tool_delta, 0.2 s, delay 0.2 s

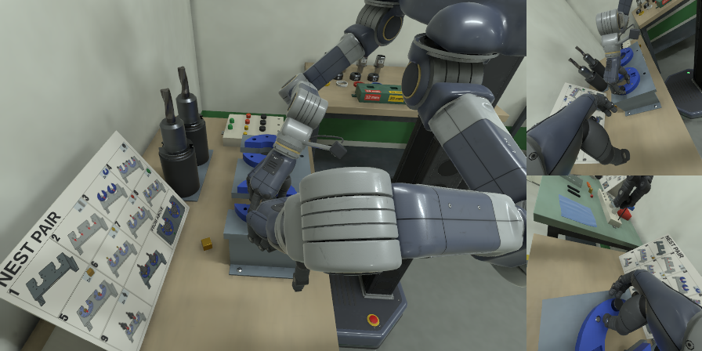R 32 485 457, 0 100 0, -67 0 -74, 36, tips 15 22 124, 24 71 125, 6 73 125, -10 40 66, -22 39 60. L 46 365 256, 0 100 0, 30 0 -95, 73, tips 14 -3 124, 24 -90 125, 6 -91 125, -10 -40 66, -21 -39 60. Base. Camera 656, 2 64 77, 100 -3 0

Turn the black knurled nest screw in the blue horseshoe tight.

R463525501500500500497t501501500i500500500m500495499r500500500l500500500 L499497499500500500500t500500500i500499500m500500500r500500500l500500500 B500500500
